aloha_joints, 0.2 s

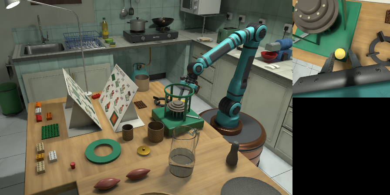R joints 12 -15 130 19 37 146, 575 -65 87, 52 9 -85, 17 -99 0, 43. Base. Camera 1623 792 811, -57 -67 -47, -76 65 1
[0.209, -0.263, 2.266, 0.326, 0.641, 2.549, 0.39, 0.000, 0.000, 0.000]

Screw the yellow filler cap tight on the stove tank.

[0.299, -0.214, 2.227, 0.572, 0.812, 1.980, 0.39, 0.000, 0.000, 0.000]
